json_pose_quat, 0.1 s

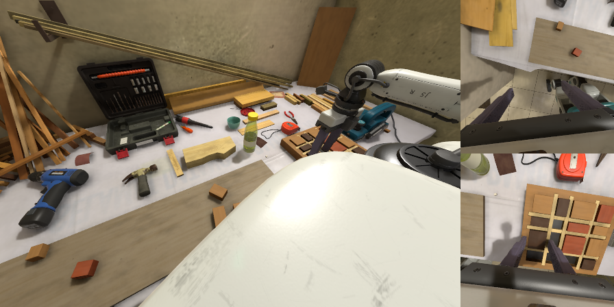R 160 -574 69, 0 0 -100, -35 -94 0, 58. L 330 330 225, 0 0 -100, 0 -100 0, 128. Base. Camera 125 -59 461, 48 -51 -71, -73 -68 0
{"right": {"position": [0.160, -0.574, 0.069], "rotation": [0.002, 0.985, -0.175, 0.003], "gripper": 0.058}, "left": {"position": [0.330, 0.330, 0.225], "rotation": [0.001, 1.000, -0.001, 0.002], "gripper": 0.128}, "base": [0.000, 0.000, 0.000]}

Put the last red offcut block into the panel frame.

{"right": {"position": [0.166, -0.560, 0.077], "rotation": [0.002, 0.987, -0.162, 0.003]}}
